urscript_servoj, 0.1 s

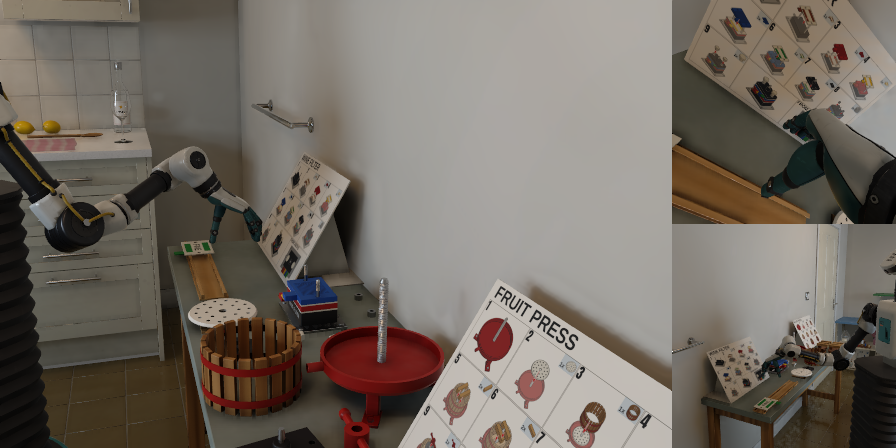R joints 19 24 94 0 -81 39, 512 -432 100, -1 0 -100, 77 -64 -1, 92, tips 16 -7 125, 21 101 126, 4 101 125, -12 101 122, -28 101 104. Torso joints 331. Base. Camera -720 -1501 596, 82 51 -27, 53 -85 1
servoj([0.3274, 0.4116, 1.6409, 0.0044, -1.4221, 0.6802])
rq_move(10)
set_thumb([0.016, -0.007, 0.125])
set_index([0.021, 0.101, 0.126])
set_middle([0.004, 0.101, 0.125])
set_ring([-0.012, 0.101, 0.122])
set_little([-0.028, 0.101, 0.104])
set_torso([0.331])
set_base([0.000, 0.000, 0.0000])

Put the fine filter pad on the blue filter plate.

servoj([0.3887, 0.2346, 1.5989, -0.1654, -1.4367, 0.6492])
set_thumb([0.016, -0.006, 0.125])
set_middle([0.004, 0.102, 0.125])
set_ring([-0.012, 0.102, 0.122])
set_base([0.000, 0.000, 0.0003])
